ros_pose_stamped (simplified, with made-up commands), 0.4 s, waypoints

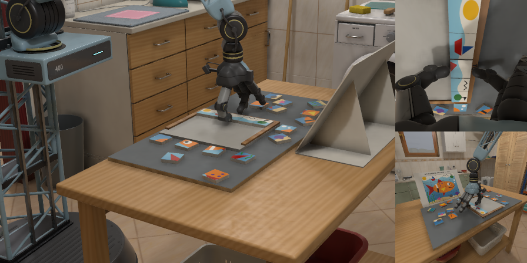R 663 142 33, 0 4 -100, 13 99 4, 47, tips 0 -36 158, 30 124 158, 0 34 160, -30 124 158. Camera 1407 -1544 667, -43 83 -35, 89 45 -3
pose: {position: {x: 0.6629, y: 0.1423, z: 0.0333}, orientation: {x: -0.063, y: -0.998, z: -0.020, w: 0.003}}
gripper: {position: 0.0469}
thumb: {thumb_x: 0.0000, thumb_y: -0.0362, thumb_z: 0.1578}
index: {index_x: 0.0303, index_y: 0.1238, index_z: 0.1579}
middle: {middle_x: 0.0000, middle_y: 0.0340, middle_z: 0.1599}
ring: {ring_x: -0.0303, ring_y: 0.1240, ring_z: 0.1576}

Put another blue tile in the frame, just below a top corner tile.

pose: {position: {x: 0.6632, y: 0.1426, z: 0.0461}, orientation: {x: -0.063, y: -0.998, z: -0.020, w: 0.003}}
gripper: {position: 0.0476}
index: {index_x: 0.0303, index_y: 0.1248, index_z: 0.1569}
middle: {middle_x: 0.0000, middle_y: 0.0342, middle_z: 0.1598}
ring: {ring_x: -0.0303, ring_y: 0.1245, ring_z: 0.1568}
